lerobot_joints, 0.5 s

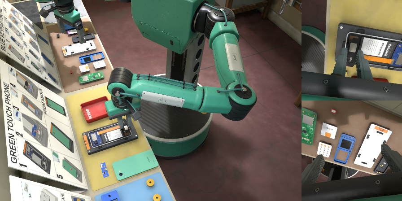R joints 84 53 -57 125 -76 115 -106, 437 -245 946, 0 0 -100, 0 -100 0, 110. L joints 87 40 -78 98 89 -100 118, 603 192 856, 0 0 -100, 86 -50 0, 18. Torso joints 454. Base. Camera 1032 636 1680, -52 -40 -75, -61 79 1
{"right_j1.pos": 83.5, "right_j2.pos": 53.3, "right_j3.pos": -56.9, "right_j4.pos": 125.4, "right_j5.pos": -76.4, "right_j6.pos": 114.7, "right_j7.pos": -106.0, "right_grip.pos": 100, "left_j1.pos": 86.7, "left_j2.pos": 39.7, "left_j3.pos": -77.7, "left_j4.pos": 98.0, "left_j5.pos": 89.0, "left_j6.pos": -100.3, "left_j7.pos": 117.8, "left_grip.pos": 16, "t1.pos": 454.5, "forward.pos": 0.0, "left.pos": 0.0, "turn_left.pos": 0.0}

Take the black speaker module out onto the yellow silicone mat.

{"right_j1.pos": 83.5, "right_j2.pos": 53.4, "right_j3.pos": -56.9, "right_j4.pos": 125.4, "right_j5.pos": -76.3, "right_j6.pos": 114.7, "right_j7.pos": -106.1, "right_grip.pos": 100, "left_j1.pos": 87.1, "left_j2.pos": 39.2, "left_j3.pos": -77.3, "left_j4.pos": 99.6, "left_j5.pos": 89.6, "left_j6.pos": -101.0, "left_j7.pos": 120.0, "left_grip.pos": 0, "t1.pos": 454.5, "forward.pos": 0.0, "left.pos": 0.0, "turn_left.pos": 0.0}
